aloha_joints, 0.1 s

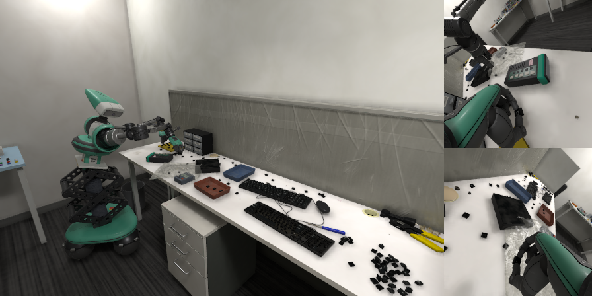R joints 138 60 -121 107 70 -99 119, 553 -362 84, 1 1 -100, 22 -98 0, 4, tips 19 33 107, 19 58 107, 7 45 65, -10 42 57, -22 41 52. L joints 92 17 -61 79 96 -83 -46, 549 -53 83, 0 -1 -100, 22 98 -1, 3, tips 18 -33 106, 18 -59 108, 7 -44 65, -10 -43 57, -22 -41 52. Torso joints 107. Base. Camera -162 -1914 702, 56 76 -33, 81 -59 -1
[1.598, 0.305, -1.073, 1.377, 1.676, -1.442, -0.805, 0.04, 0.018, -0.033, 0.106, 0.018, -0.059, 0.108, 0.007, -0.044, 0.065, -0.010, -0.043, 0.057, -0.022, -0.041, 0.052, 2.411, 1.055, -2.112, 1.873, 1.220, -1.732, 2.084, 0.04, 0.019, 0.033, 0.107, 0.019, 0.058, 0.107, 0.007, 0.045, 0.065, -0.010, 0.042, 0.057, -0.022, 0.041, 0.052, 0.107, 0.000, 0.000, 0.000]

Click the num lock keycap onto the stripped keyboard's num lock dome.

[1.598, 0.305, -1.074, 1.380, 1.674, -1.442, -0.803, 0.00, 0.018, -0.036, 0.105, 0.019, -0.056, 0.106, 0.007, -0.044, 0.065, -0.011, -0.043, 0.057, -0.021, -0.041, 0.053, 2.412, 1.059, -2.112, 1.876, 1.219, -1.732, 2.083, 0.00, 0.019, 0.035, 0.105, 0.020, 0.054, 0.105, 0.007, 0.044, 0.065, -0.010, 0.043, 0.057, -0.021, 0.041, 0.052, 0.107, -0.003, -0.022, 0.005]
